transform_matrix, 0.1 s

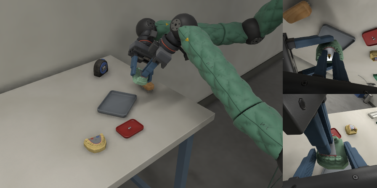R 782 -58 125, -2 85 -52, 79 33 52, 60. L 765 -55 144, 56 0 -83, -4 100 -3, 13. Camera 676 803 629, 10 -82 -56, -99 -13 2
right matrix: -0.618 0.786 -0.017 0.782 0.400 0.333 0.854 -0.058 0.677 0.521 -0.520 0.125; gripper: 0.060
left matrix: -0.829 -0.041 0.558 0.765 -0.050 0.999 -0.001 -0.055 -0.558 -0.029 -0.830 0.144; gripper: 0.013

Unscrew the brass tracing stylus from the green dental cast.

right matrix: -0.618 0.786 -0.017 0.782 0.399 0.332 0.855 -0.059 0.677 0.522 -0.519 0.125; gripper: 0.050
left matrix: -0.757 0.341 0.557 0.764 0.407 0.914 -0.007 -0.055 -0.511 0.221 -0.830 0.145
